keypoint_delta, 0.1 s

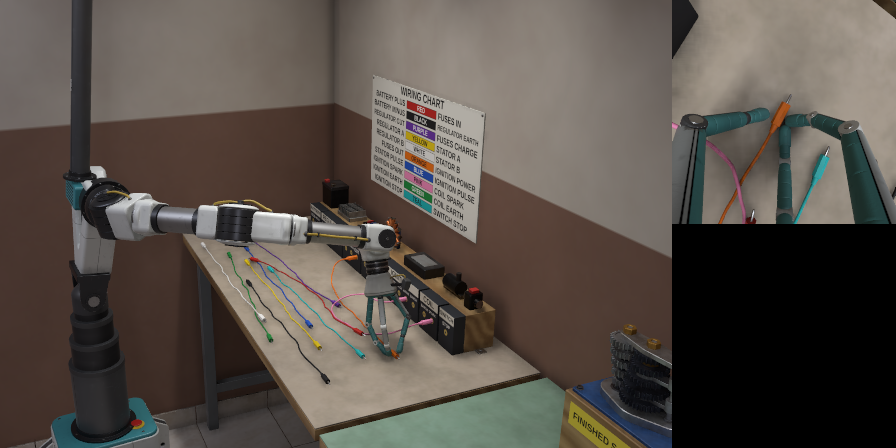R 139 985 1746, 14 93 -33, -92 0 -40, 15, tips 0 -27 199, 7 4 199, -5 4 198. Base. Camera 997, 0 34 94, 100 0 0

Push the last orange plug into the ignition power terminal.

R500503499504500502496500498t500501500i500500500m495498502 B500500500
